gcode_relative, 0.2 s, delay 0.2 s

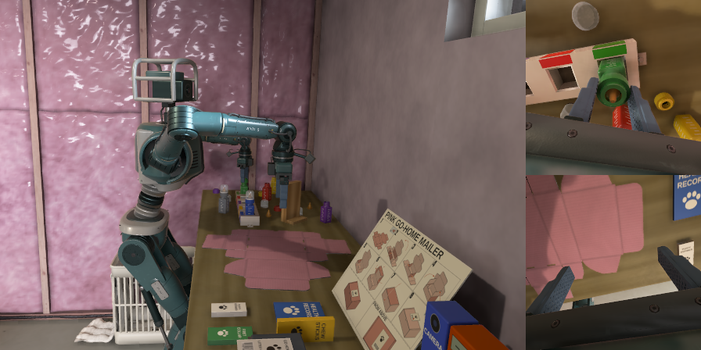R 433 -416 1081, 0 0 -100, 0 -100 0, 110. L 343 503 936, 0 0 -100, 35 94 0, 39. Base. Camera 283 -1680 1424, 7 98 -21, 100 -6 4

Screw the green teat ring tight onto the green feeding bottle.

T2 G91 G1 X0.0 Y0.0 Z0.0 A0.1 B0.0 C-23.4 S29.4
